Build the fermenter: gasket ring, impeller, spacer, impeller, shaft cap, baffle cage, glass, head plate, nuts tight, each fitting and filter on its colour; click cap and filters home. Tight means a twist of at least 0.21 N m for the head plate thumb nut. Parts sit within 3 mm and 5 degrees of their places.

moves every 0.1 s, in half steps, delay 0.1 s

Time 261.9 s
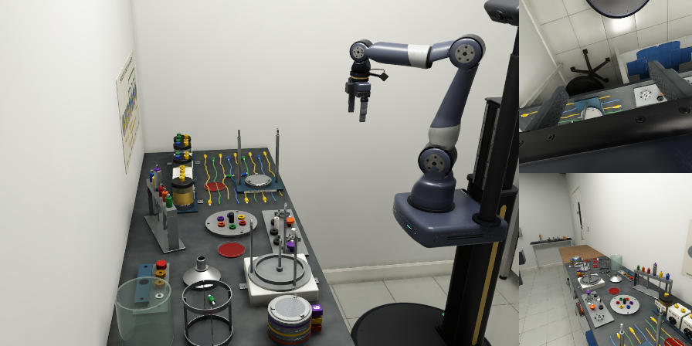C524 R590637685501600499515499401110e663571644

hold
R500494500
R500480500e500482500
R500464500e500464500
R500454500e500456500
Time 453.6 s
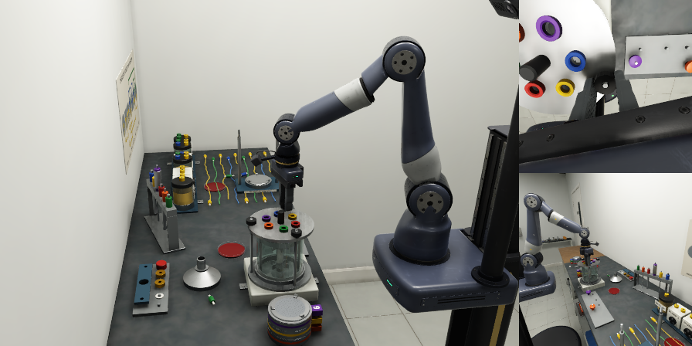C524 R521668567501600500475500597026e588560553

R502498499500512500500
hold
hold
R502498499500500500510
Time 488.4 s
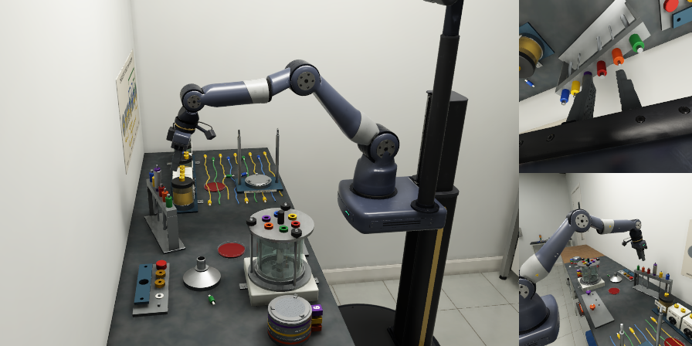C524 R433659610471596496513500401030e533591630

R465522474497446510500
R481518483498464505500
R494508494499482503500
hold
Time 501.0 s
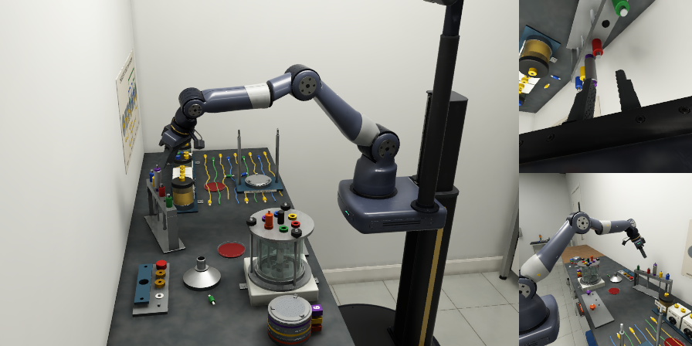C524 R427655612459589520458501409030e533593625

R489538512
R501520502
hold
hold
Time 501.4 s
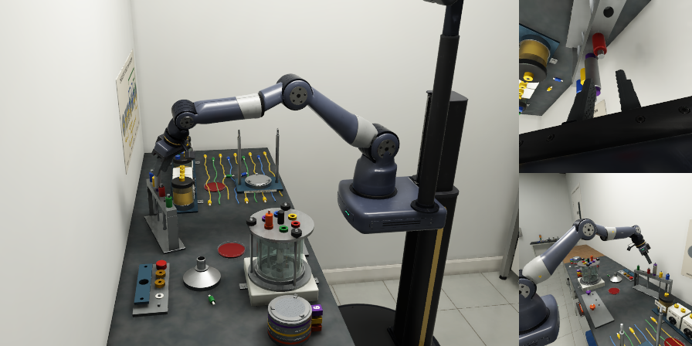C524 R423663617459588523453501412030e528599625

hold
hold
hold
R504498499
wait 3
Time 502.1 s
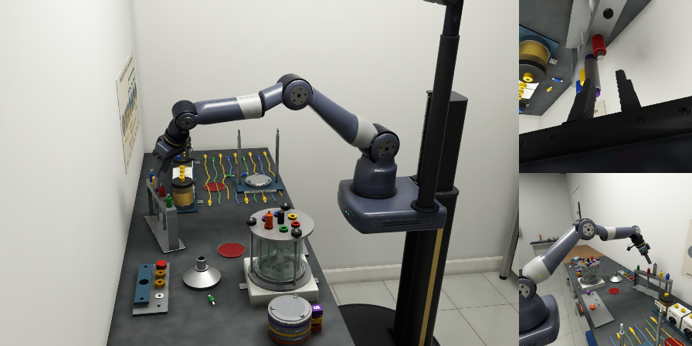C524 R423663617459588523453501412030e528598625

R501514504
R501532504501502502500
R501544504
R503544501
R503542503498500501500
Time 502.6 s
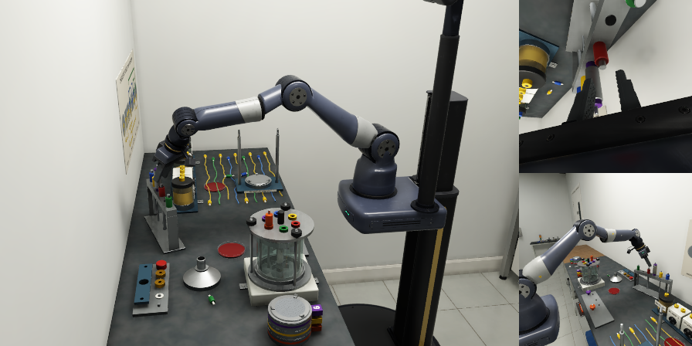C524 R423669617458588524452501412030e528600625

R503540501
R501534502
R501530502
hold
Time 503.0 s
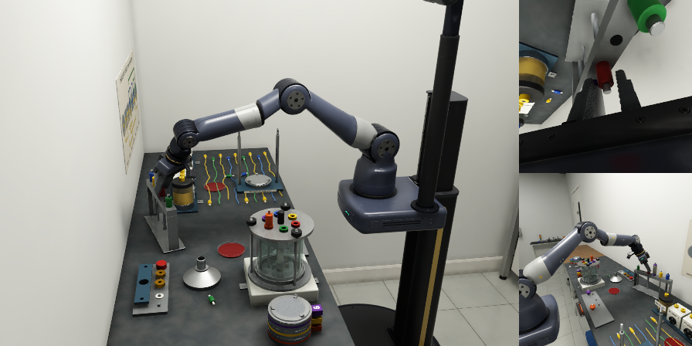C524 R423679617458588523452500412030e526602625

R503504501
hold
R503498501500500500492
hold
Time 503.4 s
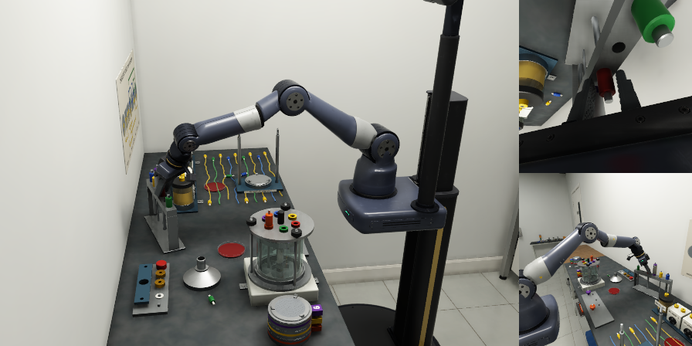C524 R423681617458588523452500412030e526603625

R503498501500500500492
R503498501500500500492
hold
hold
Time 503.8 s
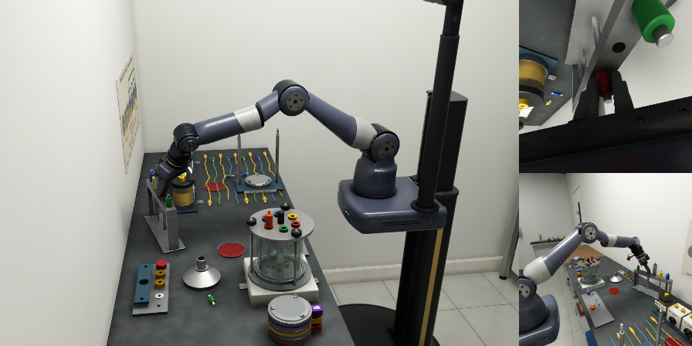C524 R423681617458588523452500412019e526603625

R501498502500500500492
hold
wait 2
R503480501
R503460501
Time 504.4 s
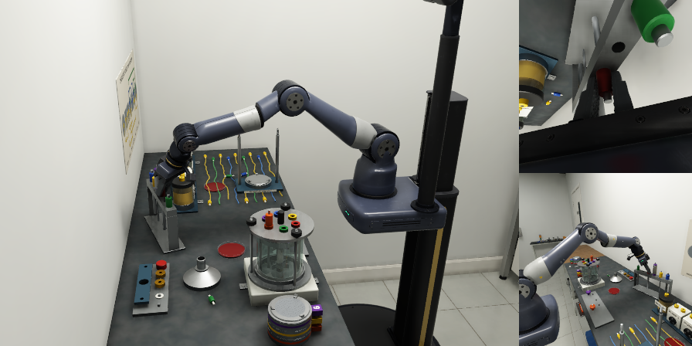C524 R423681617458588523452501412019e526603625

R503440501
R503428501
R503424503
R503424503
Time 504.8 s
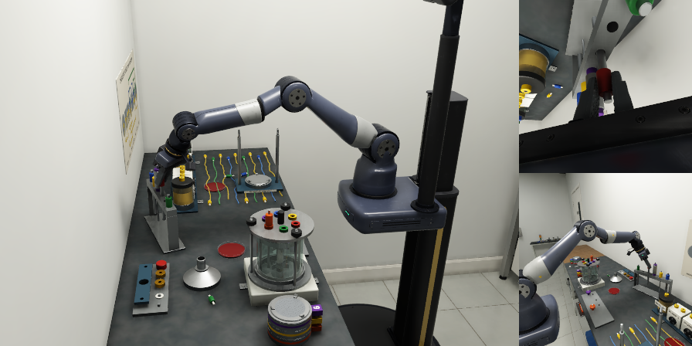C524 R423670617458588523452501412019e528599625

R501424502
R501424502
R503424501
R508420499
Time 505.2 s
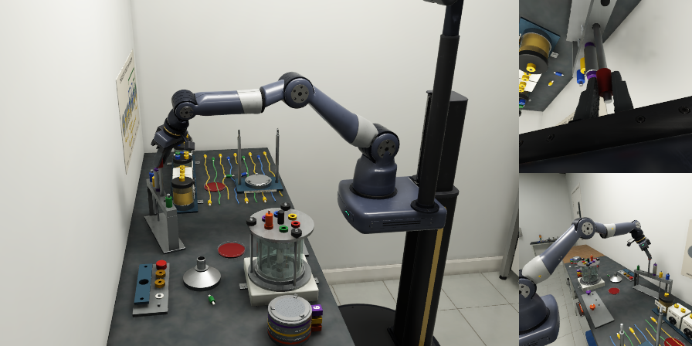C524 R423652617458588523452501412019e529597626

R533426480500494500500
R560434460500490500500
R579444447500488500500
R586454444500488500500
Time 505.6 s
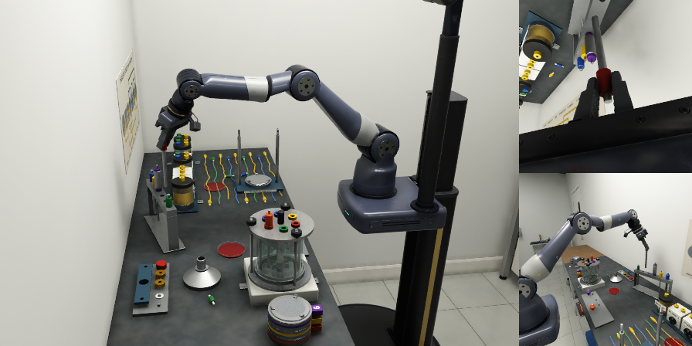C524 R429638612457588522456501410019e535589625

R588462442500488500500
R591464440500488500500
R591468440500488500500
R591470440499488498500
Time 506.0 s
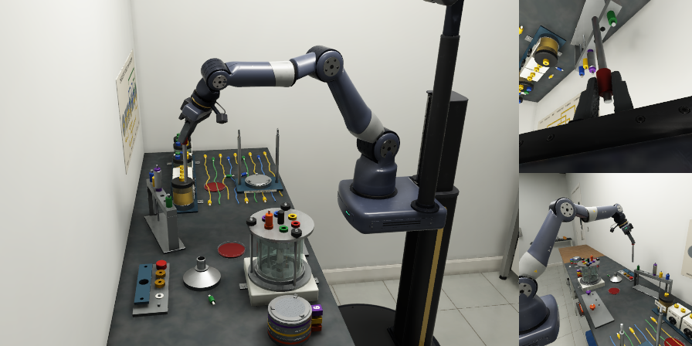C524 R447629599455588518464501407019e552575623

R589474441499490498500
R591476438499490498500
R593476438498488501500
R591478440498488501500
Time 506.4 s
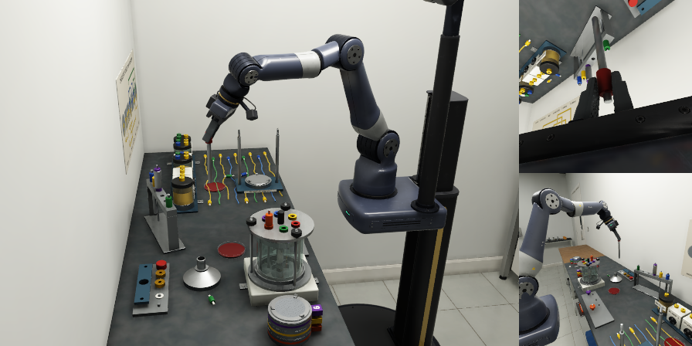C524 R467624585454588514472501404019e566567623

R591480440500488500500
R591484438499488498500
R591486438499488498500
R593488440499488498500
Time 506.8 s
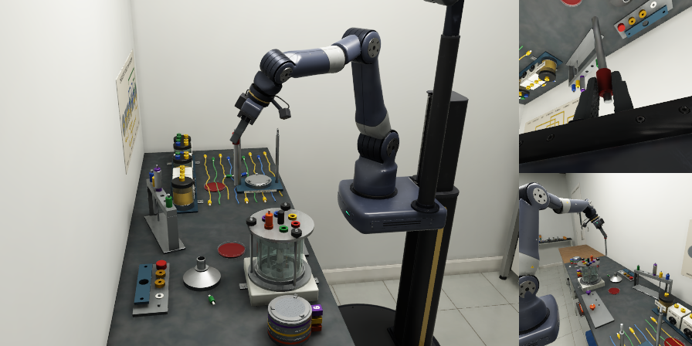C524 R486620571453588510481500402019e577563623

R593494440500488500500
R591498438500488500500
R593506438499488498500
R589514441499488498500
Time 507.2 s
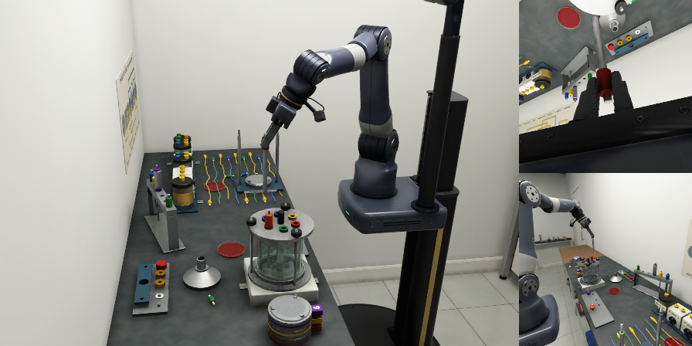C524 R506618557452588506490501401019e585561622

R579534447498488501500
R561552457498490501500
R536554477499492498500
R513542495
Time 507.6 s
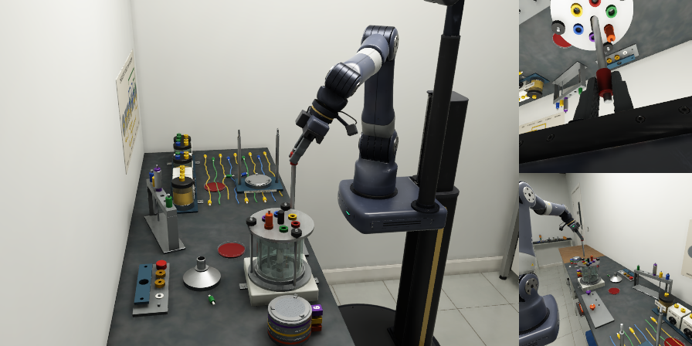C524 R523626545452588501498500400019e589561620

R501524504
hold
hold
R501498502
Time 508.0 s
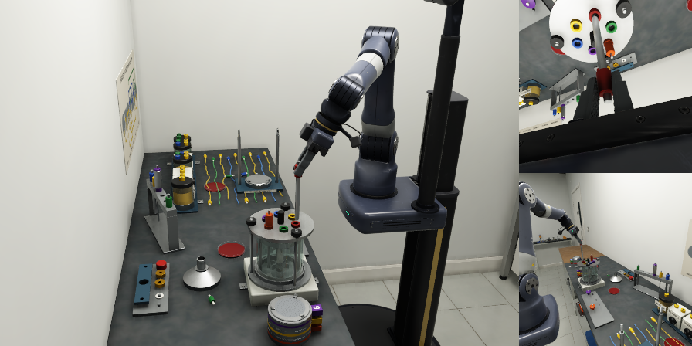C524 R525632544453588500500500400019e589561619

hold
hold
hold
R499498503
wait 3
R499510503
R497520503
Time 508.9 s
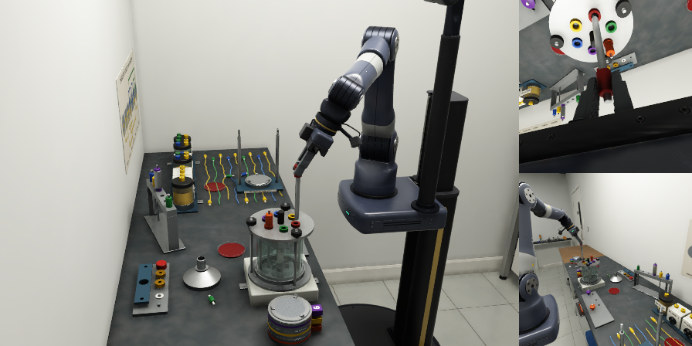C524 R524632544452588500500500400019e589562619

R497526503
R499528503
R501544502501502502500
R501562502
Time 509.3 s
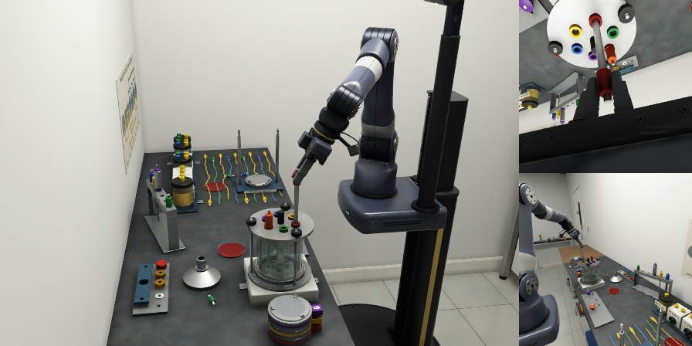C524 R524638544452588500500500400019e588562618

R501578502
R501582502
R501580502
R503574501
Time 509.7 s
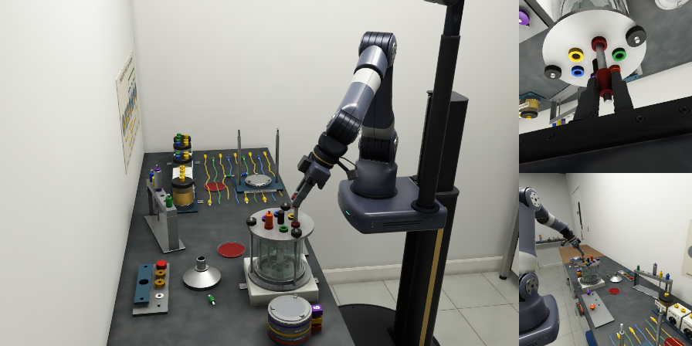C524 R524655544452588501499501400019e586564612

R501554504
R501530504
R501510502
hold
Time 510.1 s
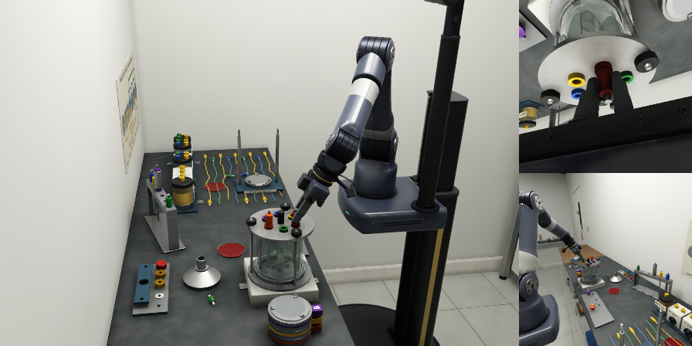C524 R524666544452587501499501400019e584567608

hold
R501502502500500500511
hold
hold
hold
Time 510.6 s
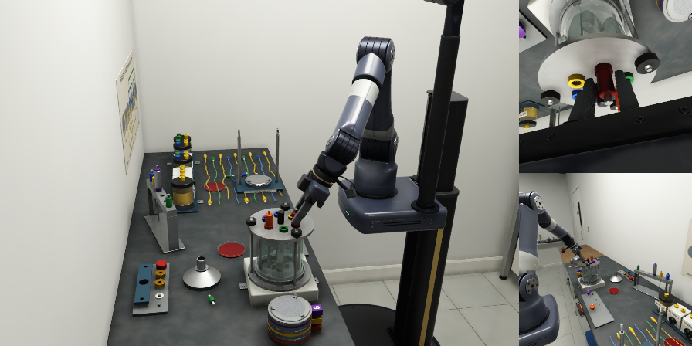C524 R524666544452587501499501400030e584567607

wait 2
R501480504
R501456504
R498428505
R488414508499498498500
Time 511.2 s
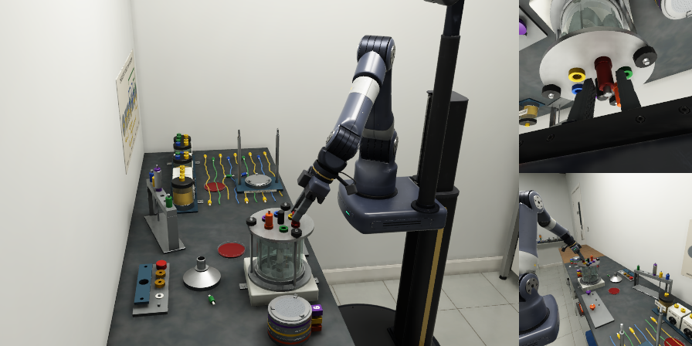C524 R524662544452587501499501400030e585566609

R458428525
R426454543501496497500
R410478553501496496500
R407490554501496496500
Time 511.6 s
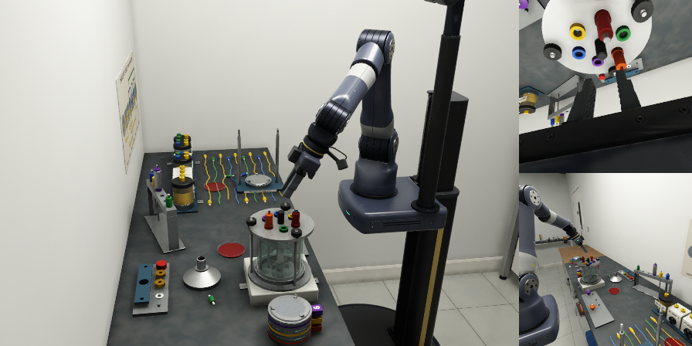C524 R516647549453588500501501400030e584563616

R405496555501496496500
R405500557501494496500
R404502557
R407502556499496498500
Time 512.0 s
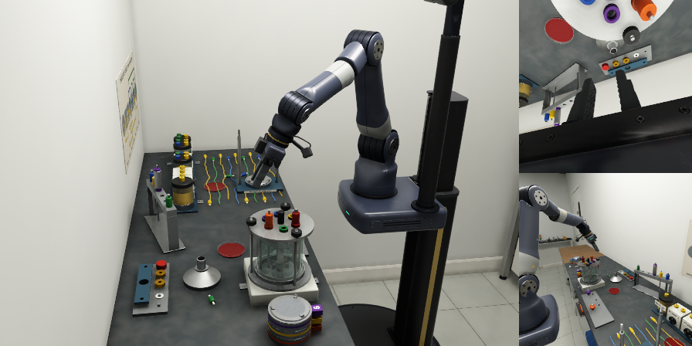C524 R495646561457590499505501400030e576564619

R407506556501496496500
R405508557501496496500
R407512554501496496500
R407512554499494498500
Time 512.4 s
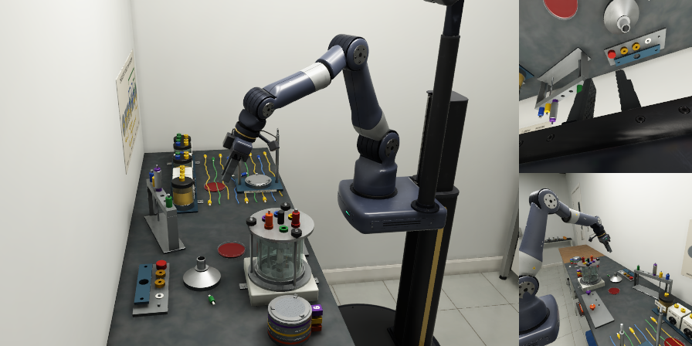C524 R475648572460592497508501400030e565568620

R409514555499494498500
R407516556501496497500
R409522553501496496500
R410526553501496496500
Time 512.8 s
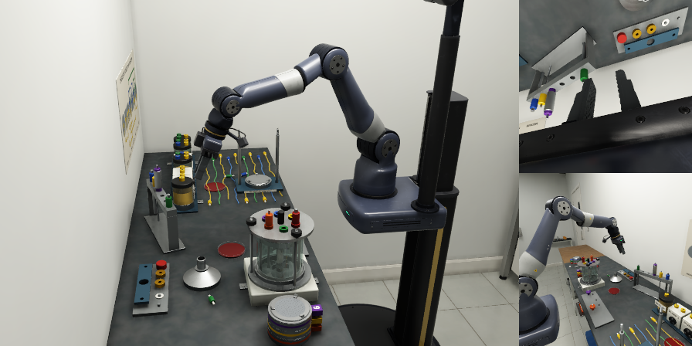C524 R454652584463593496512500401030e551576622

R414532551501496497500
R422538549501496497500
R446538534499496498500
R471534519
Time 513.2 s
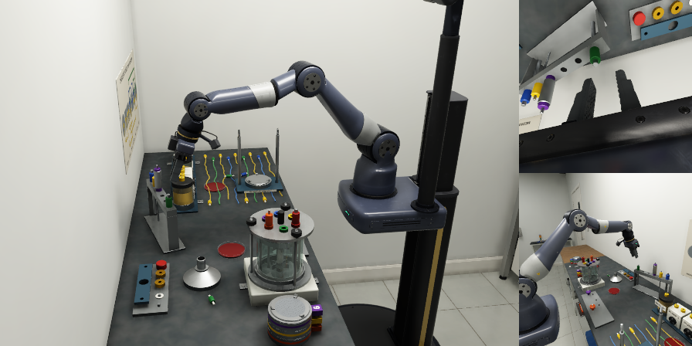C524 R435659595466594495515500401030e535590624

R490518508
hold
hold
R503498501
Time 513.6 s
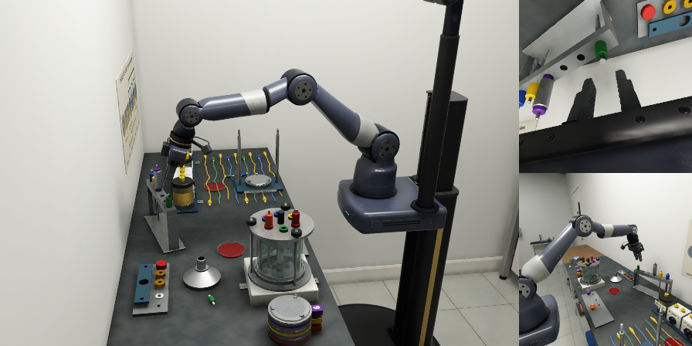C524 R431664597467594494516500401030e532594624

hold
hold
R503498501
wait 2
R503514501
R503530501502500499500
R503542501
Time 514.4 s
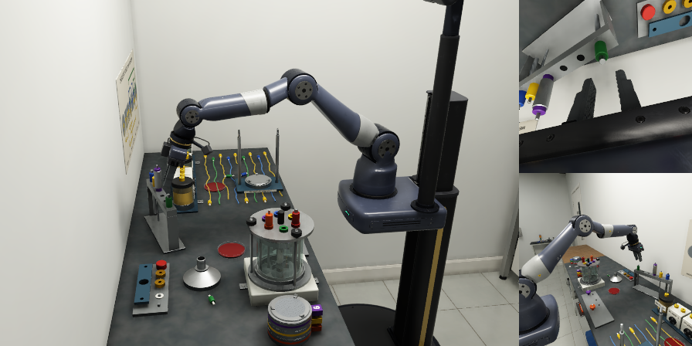C524 R431665597467594494516500401030e531594624

R503542501
R503544501
R501540502
R501534502
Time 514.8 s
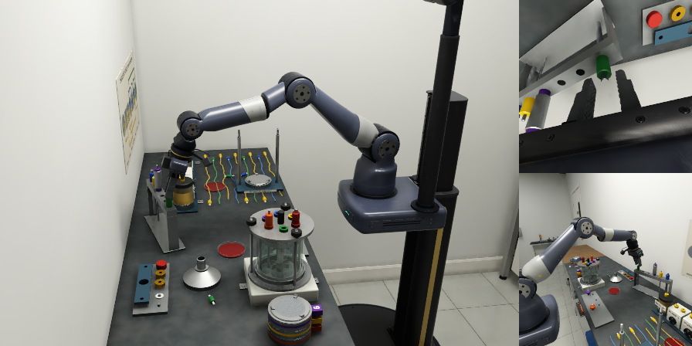C524 R432675597467594495516501401030e530597623

R503528501
R503516501
hold
hold
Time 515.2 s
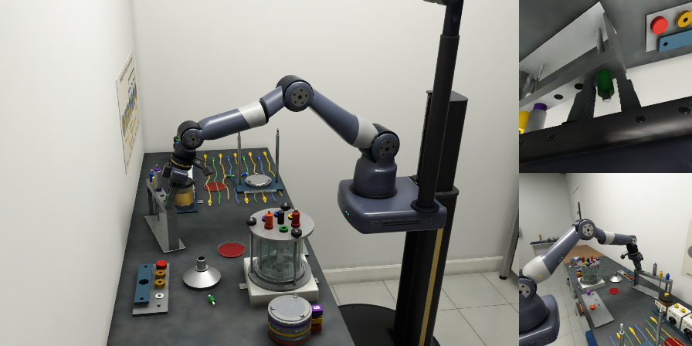C524 R432681597467594495516501401030e529599623

R503498501499500498492
hold
hold
R501498502501500502492
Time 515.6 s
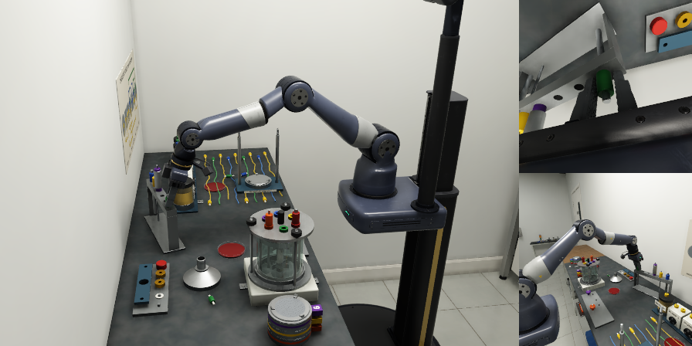C524 R432681597468595495516500401022e528599623

hold
hold
hold
R503498501498500501492
hold
